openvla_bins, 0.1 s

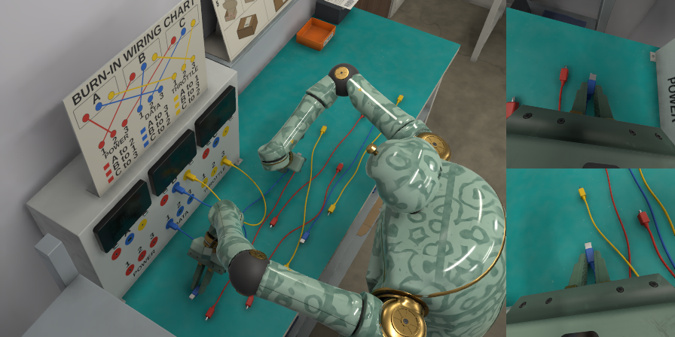R 131 -30 1713, 36 2 93, 84 43 -33, 14. L -145 314 1443, -36 90 23, -84 -42 34, 14. Base. Camera 1369, 0 -62 -78

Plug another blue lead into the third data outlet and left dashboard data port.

136 128 116 129 125 124 0 138 128 119 128 130 132 0 128 128 128
